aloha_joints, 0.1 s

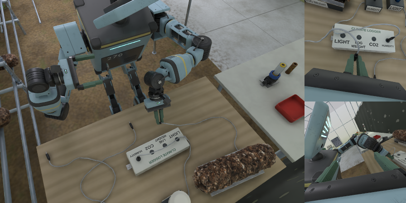R joints 70 32 15 126 -61 87 6, 366 -205 1213, 8 99 -9, 96 -10 -25, 110. L joints 124 14 -92 96 65 -79 -103, 578 -12 972, 52 -9 -85, -14 -99 2, 10. Torso joints 391. Base. Camera 929 -266 1768, -48 29 -83, 46 89 3
[2.161, 0.253, -1.612, 1.676, 1.135, -1.382, -1.796, 0.09, 1.217, 0.563, 0.268, 2.205, -1.058, 1.514, 0.097, 1.00, 0.391, 0.000, 0.000, 0.000]

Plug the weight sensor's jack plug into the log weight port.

[2.151, 0.244, -1.659, 1.673, 0.956, -1.307, -1.740, 0.00, 1.219, 0.563, 0.267, 2.205, -1.058, 1.513, 0.097, 1.00, 0.391, 0.000, 0.000, 0.000]
